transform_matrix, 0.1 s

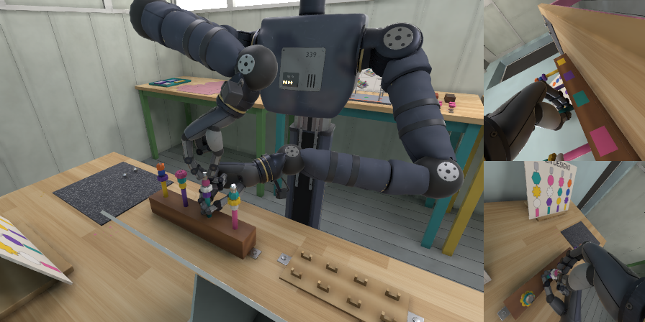R 515 -75 151, 5 4 -100, 27 -96 -3, 4, tips 15 38 124, 24 57 125, 6 56 125, -9 41 57, -21 41 52. L 523 -74 66, 96 -12 -25, 12 99 0, 0, tips 15 -39 123, 24 -54 125, 6 -49 125, -10 -43 56, -22 -42 51. Base. Camera 885 204 407, -79 -41 -46, -45 89 -3
right matrix: 0.962 0.267 0.054 0.515 0.265 -0.963 0.043 -0.075 0.064 -0.027 -0.998 0.151; gripper: 0.004; thumb: 0.015 0.038 0.124; index: 0.024 0.057 0.125; middle: 0.006 0.056 0.125; ring: -0.009 0.041 0.057; little: -0.021 0.041 0.052
left matrix: -0.252 0.119 0.961 0.523 0.027 0.993 -0.115 -0.074 -0.967 -0.003 -0.253 0.066; gripper: 0.000; thumb: 0.015 -0.039 0.123; index: 0.024 -0.054 0.125; middle: 0.006 -0.049 0.125; ring: -0.010 -0.043 0.056; little: -0.022 -0.042 0.051
base: 0.000 0.000 0.000

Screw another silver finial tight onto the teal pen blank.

right matrix: 0.980 -0.192 0.057 0.514 -0.194 -0.980 0.042 -0.075 0.048 -0.052 -0.997 0.152; gripper: 0.000; thumb: 0.017 0.050 0.120; index: 0.023 0.052 0.123; middle: 0.006 0.049 0.123; ring: -0.010 0.042 0.056; little: -0.021 0.042 0.051
left matrix: -0.253 0.123 0.959 0.516 0.031 0.992 -0.119 -0.074 -0.967 0.000 -0.255 0.066; thumb: 0.020 -0.072 0.106; index: 0.017 -0.029 0.112; middle: 0.005 -0.037 0.117; ring: -0.010 -0.044 0.056; little: -0.021 -0.041 0.051
